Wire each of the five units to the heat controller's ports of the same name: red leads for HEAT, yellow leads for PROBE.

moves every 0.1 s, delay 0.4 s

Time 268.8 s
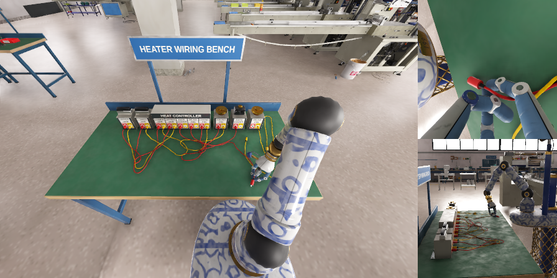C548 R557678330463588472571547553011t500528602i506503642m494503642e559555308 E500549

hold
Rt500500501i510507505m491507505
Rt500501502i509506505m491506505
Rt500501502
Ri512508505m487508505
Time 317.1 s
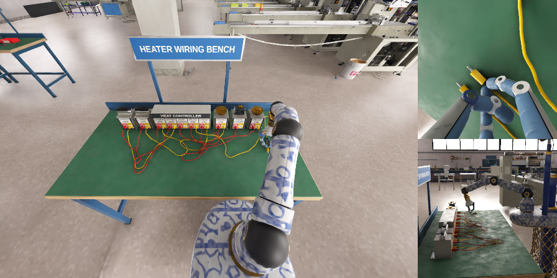C548 R591678385499596471504529596014t500528600i508502642m491502643e566590331 E500549

Ri488497492m513497492
Rt500500502i488499493m512499493
hold
Rt500500498
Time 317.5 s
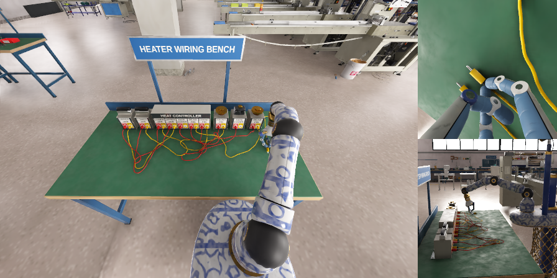C548 R591678385499596471504529596013t500528600i507500642m492500643e566590331 E500549

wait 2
R500494497
R499487494500501500500
R497479490500506500500
R494472487499513500500
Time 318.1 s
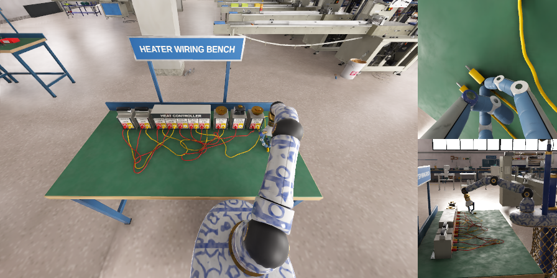C548 R591678385499596471504529596013t500528599i507499642m492499642e566590331 E500549

R489468484499523500500
R484468483499532501500
R480473483499538501500
R478478485498540501500e499473481
